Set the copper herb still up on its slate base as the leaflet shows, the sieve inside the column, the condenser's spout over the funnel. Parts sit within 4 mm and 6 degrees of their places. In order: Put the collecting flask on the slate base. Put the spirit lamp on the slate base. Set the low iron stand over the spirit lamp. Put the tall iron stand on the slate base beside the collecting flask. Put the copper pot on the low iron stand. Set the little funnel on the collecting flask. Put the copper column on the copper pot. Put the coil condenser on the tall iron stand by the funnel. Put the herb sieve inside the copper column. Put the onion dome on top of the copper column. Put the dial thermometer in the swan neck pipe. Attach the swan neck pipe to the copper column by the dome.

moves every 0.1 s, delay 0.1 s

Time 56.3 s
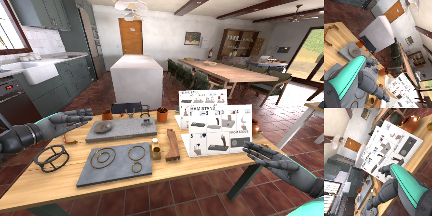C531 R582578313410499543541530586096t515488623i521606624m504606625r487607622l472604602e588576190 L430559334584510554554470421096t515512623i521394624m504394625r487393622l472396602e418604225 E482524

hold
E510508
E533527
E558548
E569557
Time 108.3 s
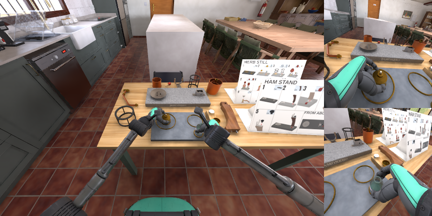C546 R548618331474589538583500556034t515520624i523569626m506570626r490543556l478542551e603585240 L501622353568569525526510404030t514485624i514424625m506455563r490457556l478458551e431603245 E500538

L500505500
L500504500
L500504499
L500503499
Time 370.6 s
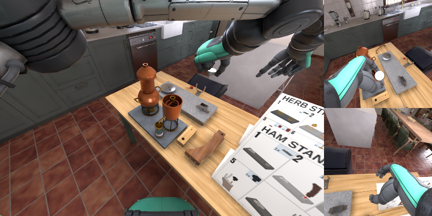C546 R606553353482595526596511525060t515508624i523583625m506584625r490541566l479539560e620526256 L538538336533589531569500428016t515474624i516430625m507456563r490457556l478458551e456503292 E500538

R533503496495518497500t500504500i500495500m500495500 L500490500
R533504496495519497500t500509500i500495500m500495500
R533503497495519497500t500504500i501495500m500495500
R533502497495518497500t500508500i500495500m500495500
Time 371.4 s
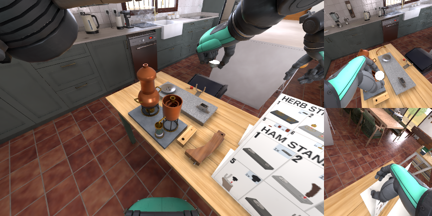C546 R636556350500599516595505470036t515521625i523571625m506572625r490541566l479539560e615525266 L538533336533589531569500428016t516474624i516430625m507455563r490457556l478458551e457499290 E500538

R520502498497511498500t500502500i500499500m500499500
R513501498498507499500t500509498i500495499m500496499r500500498l500500498
R505500499499503499500t500502500i500499500m500499500r500500499l500500499
Rt500505499i500497499m500497499
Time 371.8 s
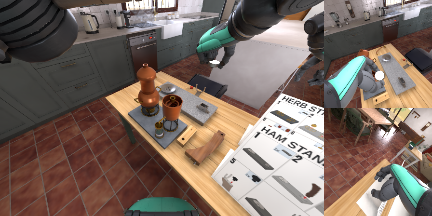C546 R645557349505599511589501455028t515525624i524567625m506568625r490541566l478539560e611525271 L538533336533589531569500428016t516474624i516430625m507455563r490457556l478458551e457499290 E500538

Rt500498501i500502501m500501501r500500501
Ri500502500m500501500l501500501
hold
Ri500501500
R501499500
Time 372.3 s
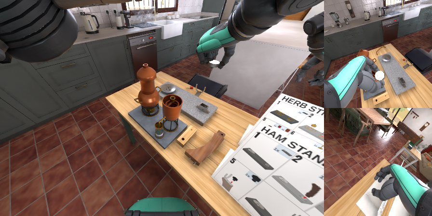C546 R645558349506599511589500454026t515526625i524567625m506568625r490540566l479539560e611525271 L538533336533589531569500428016t516474624i516430625m507455563r490457556l478458551e457499290 E500538

hold
R500499501
hold
R499500500
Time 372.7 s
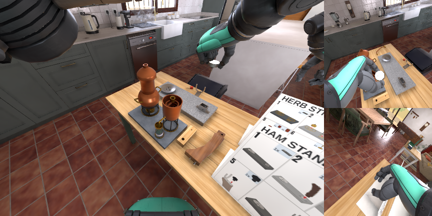C546 R645557349506599511589500454027t515526625i524568625m506568625r490540566l479539560e611525272 L538533336533589531569500428016t516474624i516430625m507455563r490457556l478458551e457499290 E500538

hold
hold
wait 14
B503504501
B508511503
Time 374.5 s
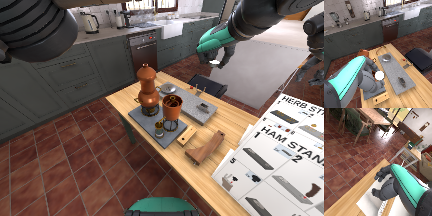C546 R645558349506599511589500454027t515526625i524568625m506568625r490540566l479539560e611525272 L538533336533589531569500428016t516474624i516430625m507455563r490457556l478458551e457499290 E500538

B514519505
B520526507
B525533509
B529539511
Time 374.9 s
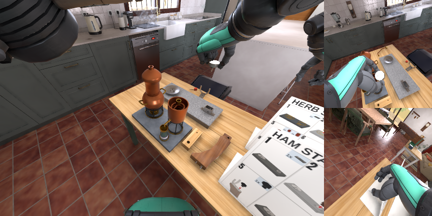C546 R645558349505599511589500454027t515526625i524568625m506568625r490540566l479539560e610525272 L538533336532589531569500428016t516474624i516430625m507455563r490457556l478458551e456499290 E500538

B532544512
B535548512
B537550513
Lt500489497i501513497 B538551514
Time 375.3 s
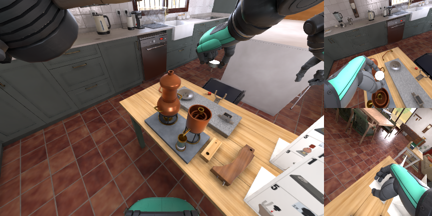C546 R645558349505599511589500454027t515526625i524568625m506568625r490540566l479539560e610525272 L538533336533589531569500428016t516474624i516430625m507455563r490457556l478458551e456499290 E500538

B538551514
B536550513
B534547513
B532543512
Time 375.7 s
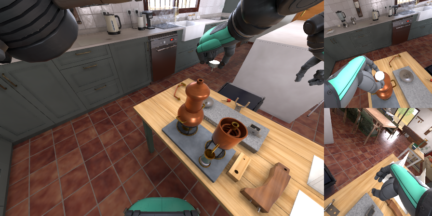C546 R645558349506599511589500454027t515526625i524568625m506568625r490540566l479539560e611525271 L538534336533589531569499428017t516474624i515431625m507455563r490457556l478458551e457499289 E500538

B528537510
B523531508
B518524507
B513517505
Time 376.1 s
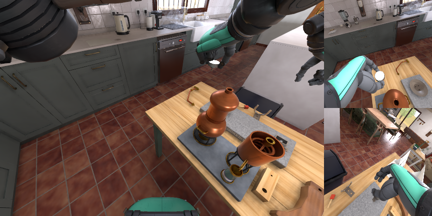C546 R645557349506599511589500454027t515526625i524568625m506568625r490540566l479539560e611525271 L538534336533589531569499428017t516474624i515431625m507455563r490457556l478458551e458499289 E500538

B507509502
B503504501
B505505502
B510511503
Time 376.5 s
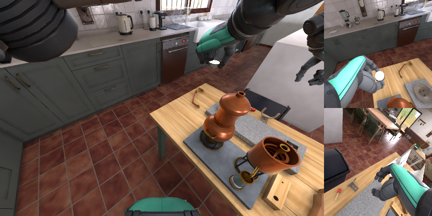C546 R645557349506599511589500454027t515526625i524568625m506568625r490540566l479539560e611525271 L538533336533589531569499428017t516474624i515431625m507455563r490457556l478458551e457499290 E500538

L497500503500499500500 B516517505
B521521507
B525526508
B529530509
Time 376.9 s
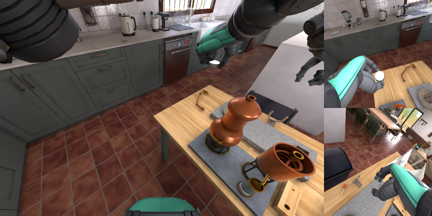C546 R645557349505599511589500454027t515526625i524568625m506568625r490540566l479539560e611525272 L538533337532589531570500428017t516475624i515431625m507455563r490457556l478458551e457499290 E500538

B532534510
B535536511
B537539512
B538540513
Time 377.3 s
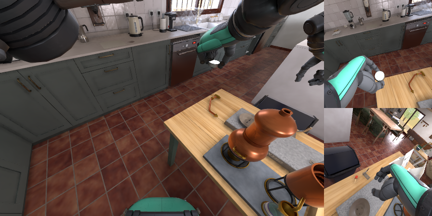C546 R645558349505599511589500454027t515526625i524568625m506568625r490540566l479539560e610525272 L538533337532589531570500428017t516475624i515431625m507455563r490457556l478458551e457499290 E500538

B538541513
B538540513
B538539512
B536537511
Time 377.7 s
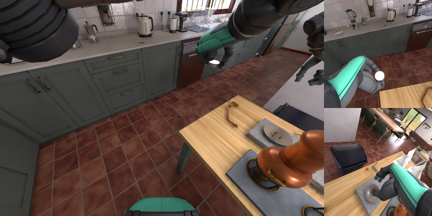C546 R645557349506599511589500454027t515526625i524568625m506568625r490540566l479539560e611525272 L538533337532589531570500428017t516475624i515431625m507455563r490457556l478458551e457499290 E500538

B533535510
B529531510
B526527509
B521522507
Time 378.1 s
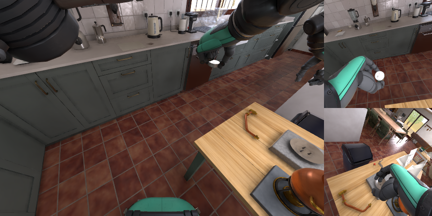C546 R645557349506599511589500454027t515526625i524568625m506568625r490540566l479539560e611525271 L538533337532589531570500428017t516475624i515431625m507455563r490457556l478458551e458499289 E500538

B516517505
B511511504
L502499497 B506506502
hold
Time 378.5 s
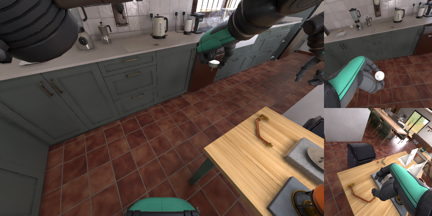C546 R645557349506599511589500454027t515526625i524568625m506568625r490540566l479539560e611525271 L538533337533589531570500428017t516475624i515431625m507455563r490457556l478458551e458499289 E500538

hold
hold
hold
hold
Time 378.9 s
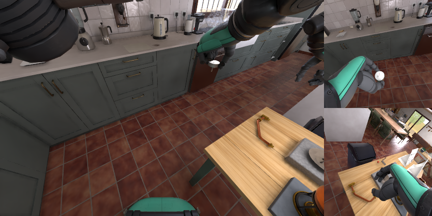C546 R645558349506599511589500454027t515526625i524568625m506568625r490540566l479539560e611525272 L538533337532589531570500428017t516475624i515431625m507455563r490457556l478458551e457499290 E500538

R499514500
R500529500
R501541500
R500546500
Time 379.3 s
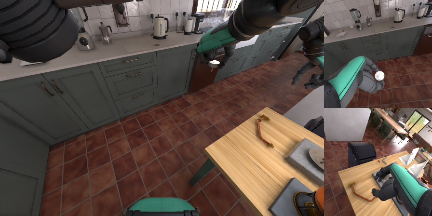C546 R645563349506599511589500454027t515526625i524568625m506568625r490540566l479539560e612527271 L538533337532589531570500428017t516475624i515431625m507455563r490457556l478458551e457499290 E500538

R499549500
R499549501
R500548501e498513501
R500548500501499500500e499512501
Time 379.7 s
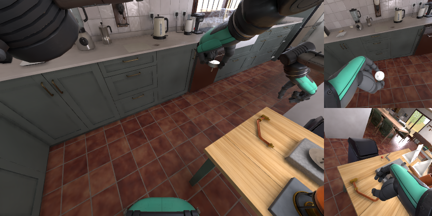C546 R645584349506599511589500454027t515526625i524568625m506568625r490540566l479539560e612535271 L538533337532589531570500428017t516475624i515431625m507455563r490457556l478458551e457499290 E500538

R500548500
R499548500 Lt499488497
R499544501
R499539500
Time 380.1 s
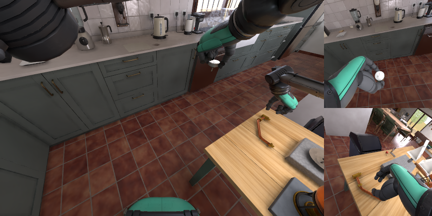C546 R645605349506599511589500455027t515526625i524568625m506568625r490540566l479539560e610541272 L538533336532589531570500428017t515475624i515431625m507455563r490457556l478458551e457499290 E500538

R500530500
R500522500
R500512500
hold
